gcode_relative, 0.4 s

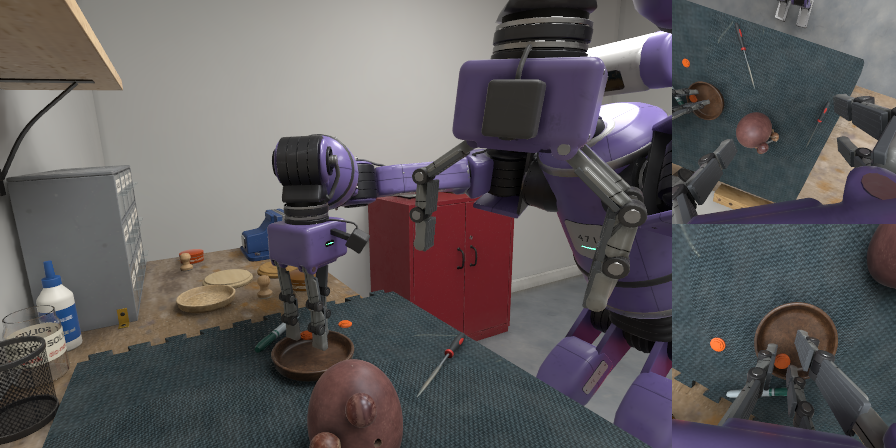R 673 -21 58, 1 0 -100, 88 47 0, 21. L 594 256 215, 3 -13 -99, -51 85 -13, 128. Camera 847 494 327, -38 -90 -20, -91 40 -5

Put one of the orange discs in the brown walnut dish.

T1 G91 G1 X-0.9 Y0.8 Z-18.3 A0.0 B0.0 C0.0 S15.4
